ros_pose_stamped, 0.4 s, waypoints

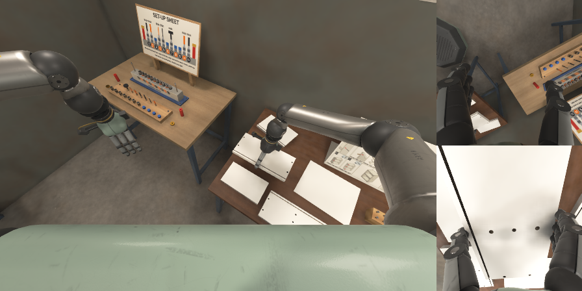R 541 -242 111, 2 -2 -100, 82 -57 3, 126, tips 0 -81 142, 23 81 142, 0 82 142, -23 81 142. L 494 355 357, 24 8 -97, 87 43 25, 126, tips 0 76 145, 23 -74 147, 0 -74 147, -23 -74 147. Base. Head 0 57. Camera 125 1 855, 54 0 -84, 0 -100 0
right_pose: {position: {x: 0.5406, y: -0.2421, z: 0.1107}, orientation: {x: 0.885, y: 0.466, z: 0.007, w: 0.013}}
right_gripper: {position: 0.1261}
right_thumb: {thumb_x: 0.0000, thumb_y: -0.0813, thumb_z: 0.1417}
right_index: {index_x: 0.0230, index_y: 0.0813, index_z: 0.1421}
right_middle: {middle_x: 0.0000, middle_y: 0.0815, middle_z: 0.1423}
right_ring: {ring_x: -0.0230, ring_y: 0.0814, ring_z: 0.1421}
left_pose: {position: {x: 0.4941, y: 0.3550, z: 0.3568}, orientation: {x: 0.524, y: 0.843, z: 0.096, w: 0.080}}
left_gripper: {position: 0.1261}
left_thumb: {thumb_x: 0.0000, thumb_y: 0.0757, thumb_z: 0.1449}
left_index: {index_x: 0.0230, index_y: -0.0741, index_z: 0.1465}
left_middle: {middle_x: 0.0000, middle_y: -0.0741, middle_z: 0.1465}
left_ring: {ring_x: -0.0230, ring_y: -0.0741, ring_z: 0.1465}
base: {forward: 0.0000, left: 0.0000, turn_left: 0.000}
head: {pan: 0.001, tilt: 1.000}

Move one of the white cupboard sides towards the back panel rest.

right_pose: {position: {x: 0.5362, y: -0.2361, z: 0.1165}, orientation: {x: 0.883, y: 0.470, z: 0.005, w: 0.005}}
right_thumb: {thumb_x: 0.0000, thumb_y: -0.0306, thumb_z: 0.1506}
right_index: {index_x: 0.0230, index_y: 0.0549, index_z: 0.1500}
right_middle: {middle_x: 0.0000, middle_y: 0.0550, middle_z: 0.1503}
right_ring: {ring_x: -0.0230, ring_y: 0.0550, ring_z: 0.1500}
left_pose: {position: {x: 0.4944, y: 0.3545, z: 0.3568}, orientation: {x: 0.524, y: 0.843, z: 0.096, w: 0.080}}
head: {pan: 0.002, tilt: 1.004}
